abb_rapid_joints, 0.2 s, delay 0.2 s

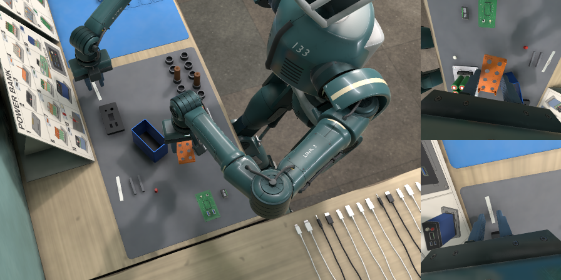R joints 94 28 -118 61 -74 70 -64, 586 -234 37, -1 -1 -100, -100 -6 1, 26. L joints 94 30 -98 107 -89 83 -22, 418 83 105, 0 0 -100, 99 -15 0, 45. Torso joints 413. Base. Camera 662 723 1432, -21 -42 -88, -93 35 6
T_ROB_R: MoveAbsJ [94.0,27.5,-118.0,61.2,-73.5,69.7,-63.8], vmax, fine, tool0;
T_ROB_R: g_MoveTo 25.9;
T_ROB_L: MoveAbsJ [93.5,30.0,-98.3,106.8,-89.2,83.0,-22.3], vmax, fine, tool0;
T_ROB_L: g_MoveTo 44.6;
Set_torso [412.7];
Set_base [0.0,0.0,0.0];

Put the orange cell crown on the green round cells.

T_ROB_R: MoveAbsJ [94.1,27.5,-118.0,61.3,-73.5,69.7,-63.7], vmax, fine, tool0;
T_ROB_L: MoveAbsJ [93.6,18.3,-96.4,104.7,-88.3,83.8,-4.9], vmax, fine, tool0;
T_ROB_L: g_MoveTo 34.9;
